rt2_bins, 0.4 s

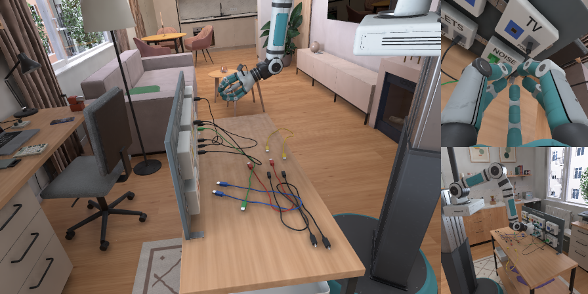R 683 64 1033, 77 50 -41, 41 -87 -28, 24, tips 0 -20 147, 19 -6 147, 12 17 147, -12 16 146, -19 -6 147. Base. Camera 108 1088 1410, 45 -75 -48, -88 -47 -9

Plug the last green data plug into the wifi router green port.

0 151 123 157 128 128 128 215 128 128 128 128 128 128 128 128 128 128 128 128 128 128 128 128 128 128
